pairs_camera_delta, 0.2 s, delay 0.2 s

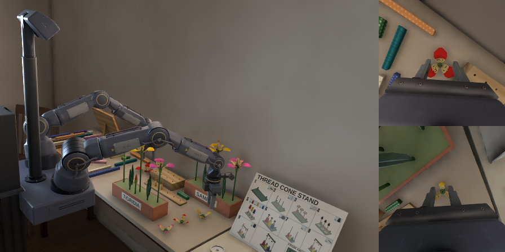R 102 373 1680, -8 95 30, 26 31 -91, 32. L -245 193 2118, -1 88 48, 94 17 -29, 56. Base. Camera 925, 8 -95 -30

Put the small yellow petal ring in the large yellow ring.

R: position x=+0 y=+0 z=+0 | L: position x=-3 y=+6 z=+16 rotation rx=+0.7 ry=-2.2 rz=-1.1 | base forward=+0 left=+0 turn_left=+0.0
